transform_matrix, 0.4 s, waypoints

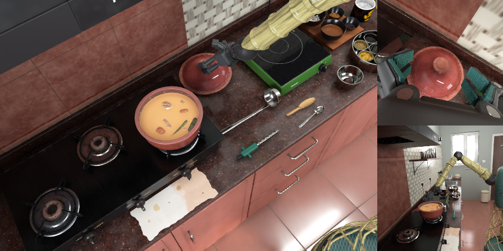R 845 -629 143, 65 -34 -68, -46 -89 0, 112. Camera 652 305 1214, 18 -48 -86, -98 -19 -10
matrix: 0.606 -0.458 0.650 0.845 -0.309 -0.889 -0.338 -0.629 0.733 0.004 -0.681 0.143; gripper: 0.112

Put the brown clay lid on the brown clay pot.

matrix: 0.602 -0.458 0.654 0.884 -0.314 -0.889 -0.333 -0.663 0.734 -0.005 -0.679 0.086
